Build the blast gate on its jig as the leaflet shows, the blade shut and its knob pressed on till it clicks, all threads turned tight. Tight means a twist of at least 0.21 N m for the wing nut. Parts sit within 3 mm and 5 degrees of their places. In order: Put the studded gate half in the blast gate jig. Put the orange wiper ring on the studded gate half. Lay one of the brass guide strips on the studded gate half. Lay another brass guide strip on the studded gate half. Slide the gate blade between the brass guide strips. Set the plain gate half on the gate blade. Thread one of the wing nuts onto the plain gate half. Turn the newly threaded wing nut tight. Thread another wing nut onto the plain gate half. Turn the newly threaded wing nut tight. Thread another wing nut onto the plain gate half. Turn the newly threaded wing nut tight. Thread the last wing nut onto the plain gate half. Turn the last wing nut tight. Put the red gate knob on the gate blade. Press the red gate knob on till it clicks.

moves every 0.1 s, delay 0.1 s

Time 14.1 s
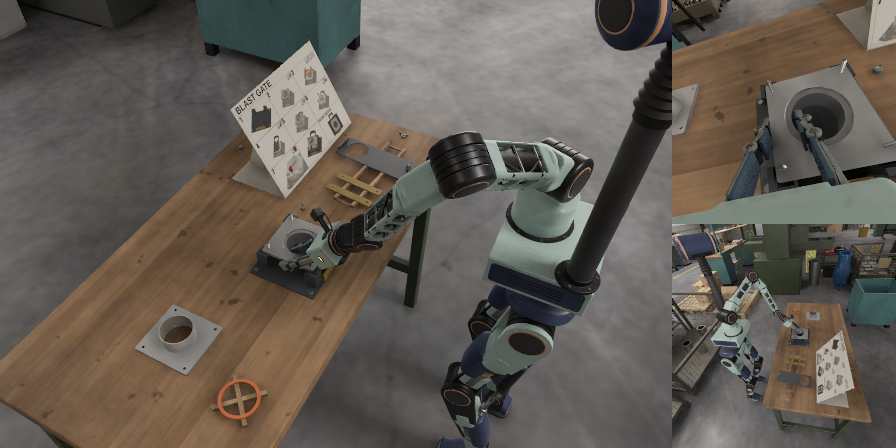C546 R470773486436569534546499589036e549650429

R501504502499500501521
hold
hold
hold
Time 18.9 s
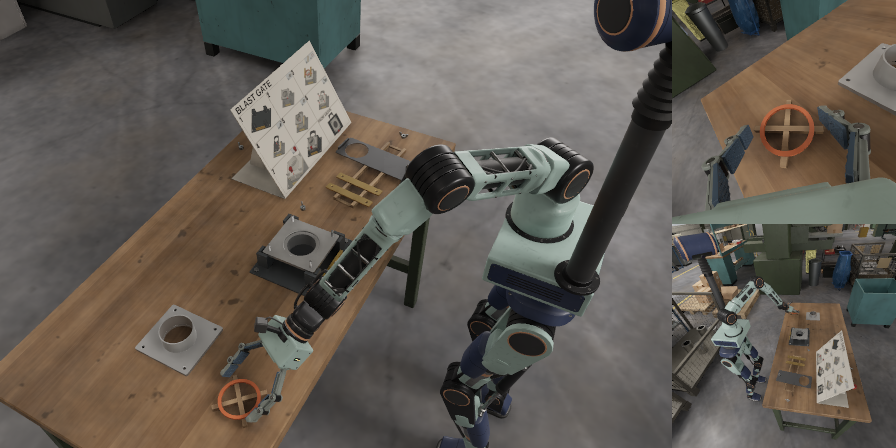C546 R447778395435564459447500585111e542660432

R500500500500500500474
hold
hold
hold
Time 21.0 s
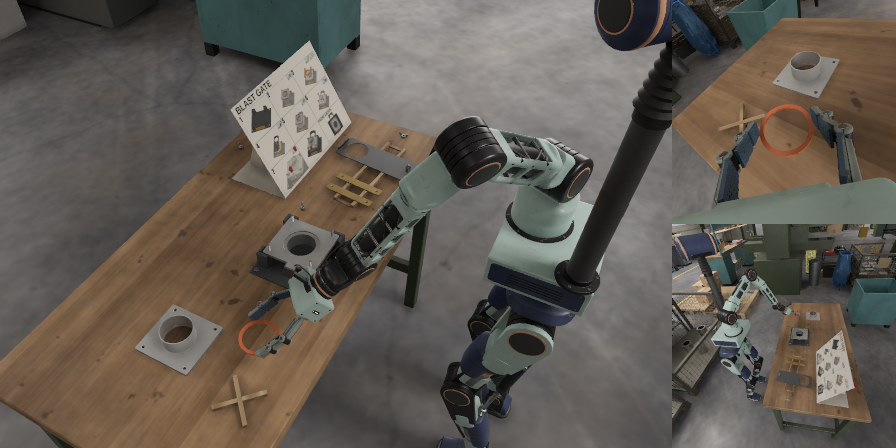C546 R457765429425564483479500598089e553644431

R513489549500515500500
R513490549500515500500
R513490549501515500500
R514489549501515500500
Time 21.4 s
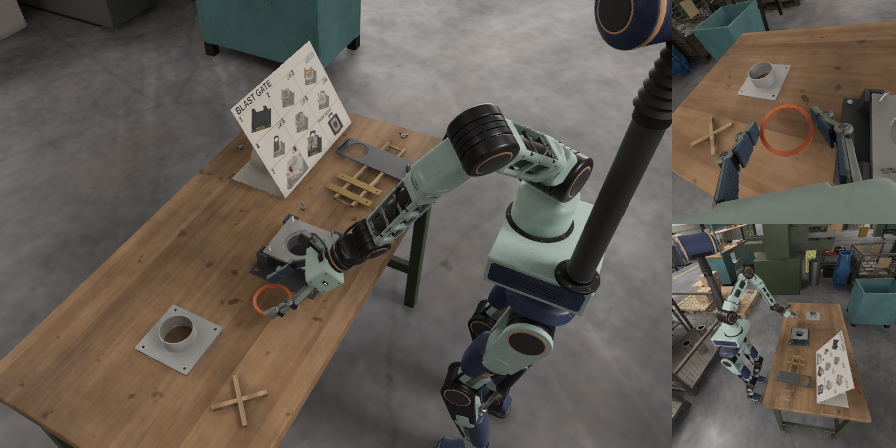C546 R463760450423564500501501600089e557638431

R514489549500515500500e506490507
R514489549500515500500
R514493551500515500500
R514497549500515500500
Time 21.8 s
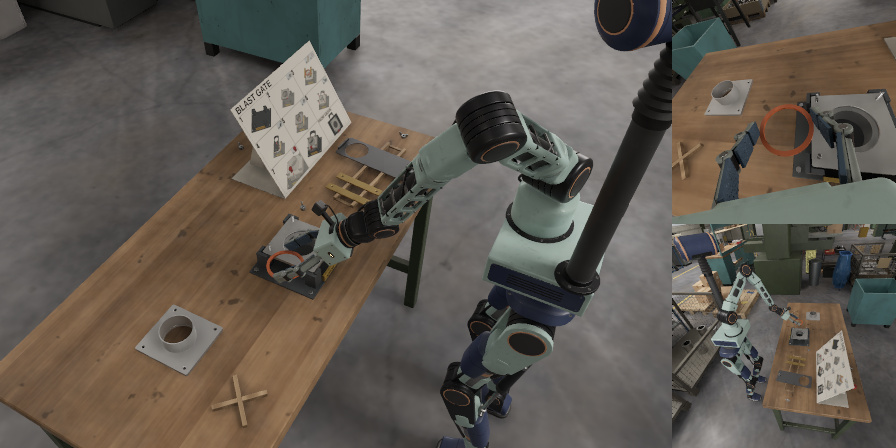C546 R470755472425564517523500597089e559634434

R512502546501514500500
R511505542501512500500
R508505529500509500500
R506503518500506500500
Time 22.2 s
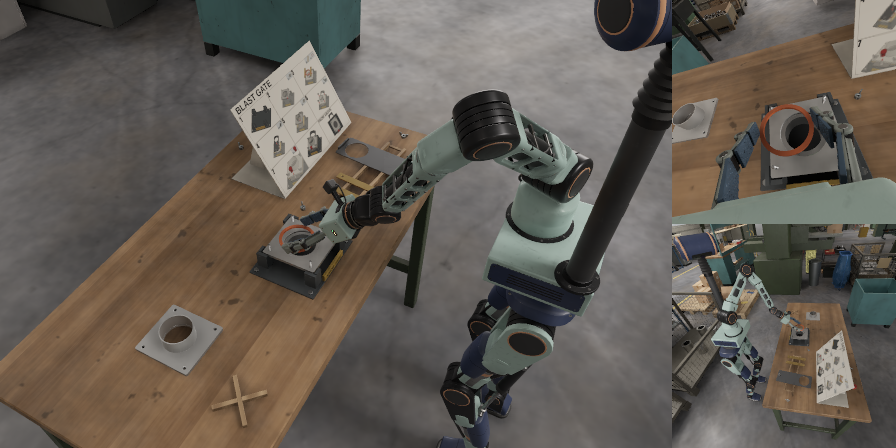C546 R475755490430564531541500591089e557635435

R503502507
hold
hold
hold
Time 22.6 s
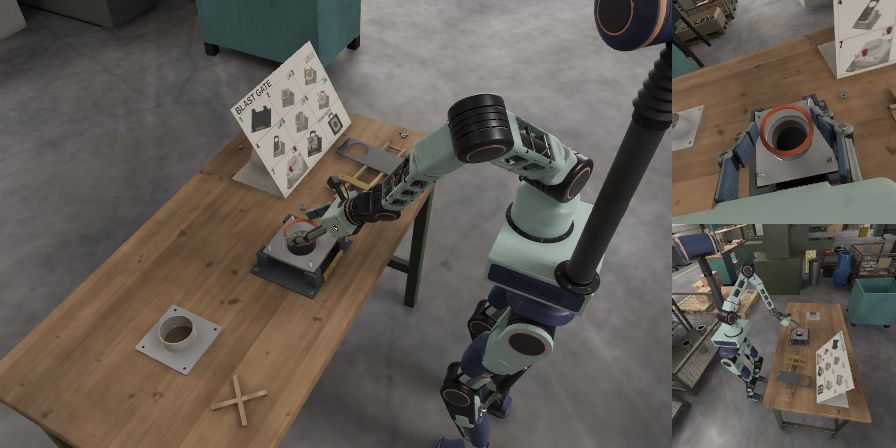C546 R477756497432564536547500588089e556637436

hold
hold
R499508500e494505500
R498517499501500499500e489513498
R499519499e489516496
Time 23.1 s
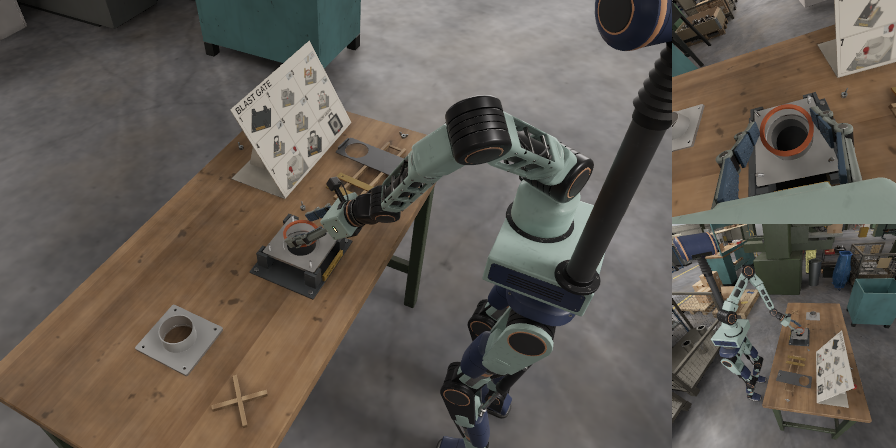C546 R477758496432564536547500588089e555638436

R500517499
R500515500
R500512500
R500507500
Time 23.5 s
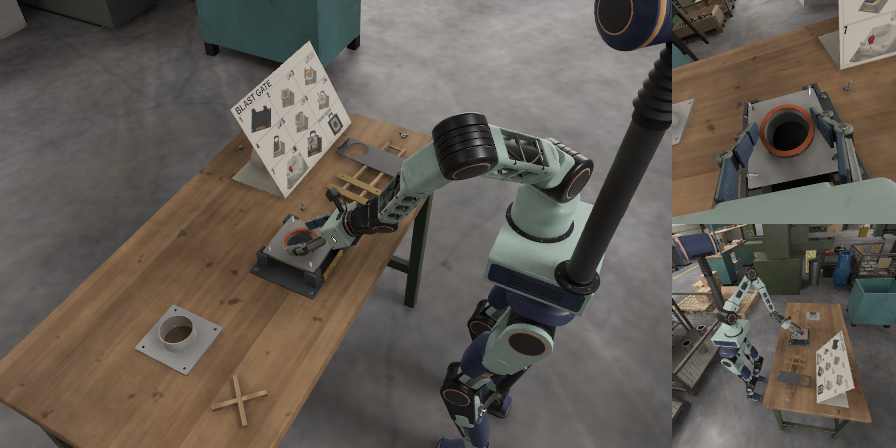C546 R477766496432564537547499588089e550644434

hold
hold
R500501500499500500515
hold
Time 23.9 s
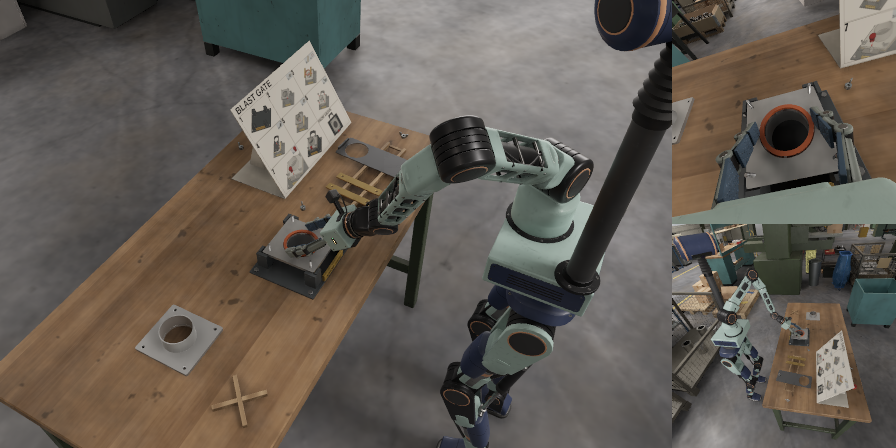C546 R477766496432564537547499588090e549646433

hold
hold
R500494500
R500484500
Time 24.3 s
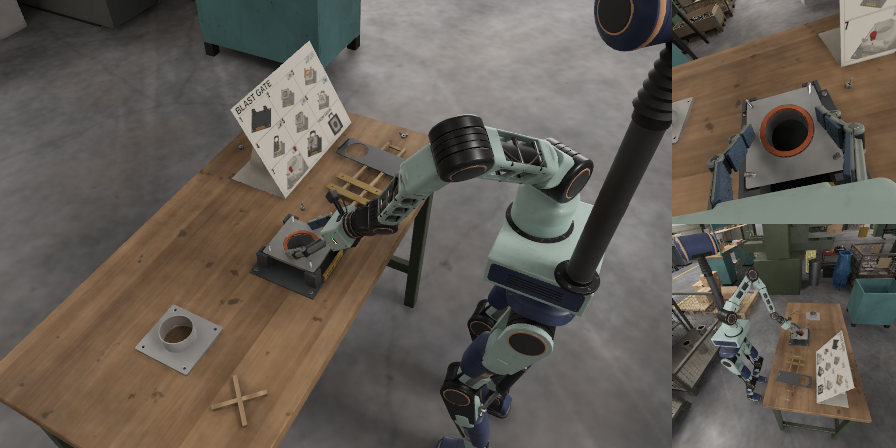C546 R477767496432564536547500588104e549645434

R501478500
R501477500
R499483500
R499493500
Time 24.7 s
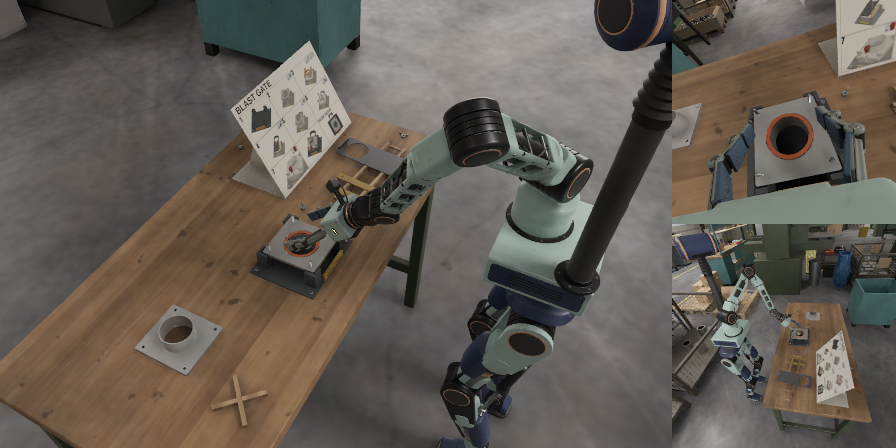C546 R477757496432564536547500588104e554638435

hold
R500500500
hold
R502500505500501500492
R506502515
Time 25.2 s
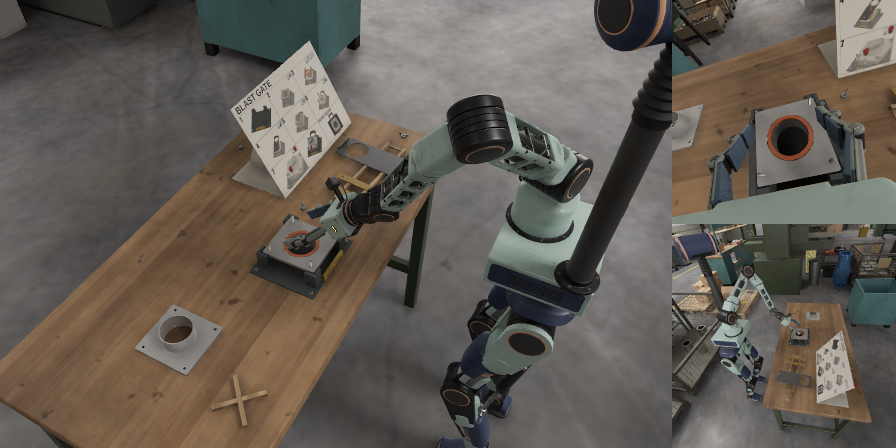C546 R477757496432564536547500588104e555637436

R512503528500501499477
R517504540499502499500e486495531
R520505546499503499480e484495537
R522506550499503498500e484498539
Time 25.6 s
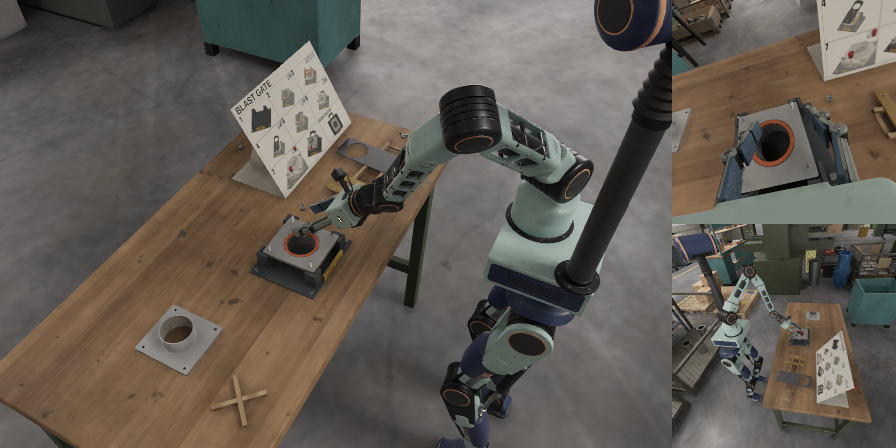C546 R482758507434565537549500587081e552636443

R521506549499503498476e486500538
R522506549499503499500e488501539
R524505548500503499485e490502539
R528505547500503498500e492502539
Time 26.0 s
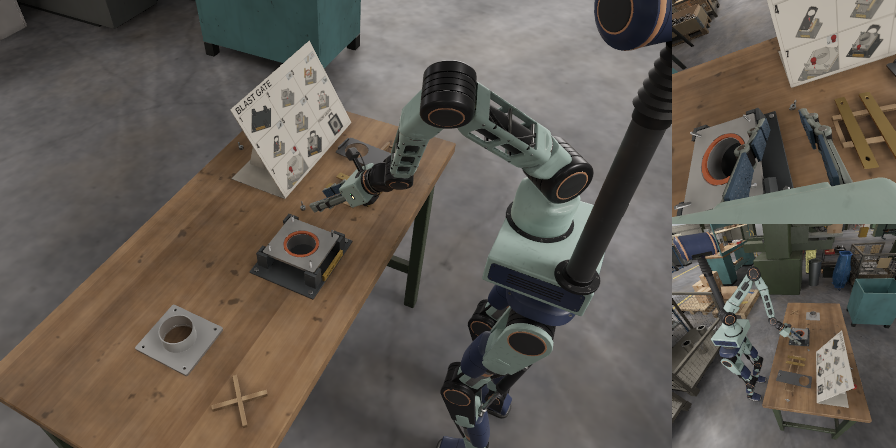C546 R491760528437567539553500585051e545636460

R530505543499503498497e494503536
R530505537e495504532
R526504530500502499500e497504526
R517503520500502499500
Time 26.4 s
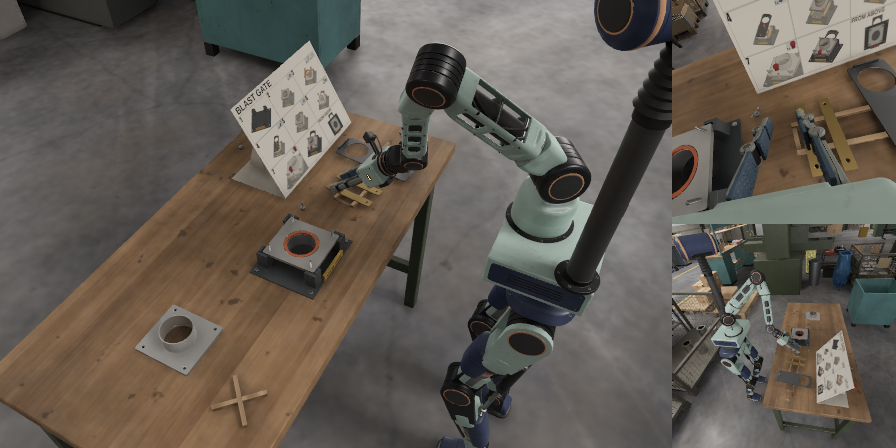C546 R503762545440569541556500583042e542637476

R509501510
R503500504
hold
hold
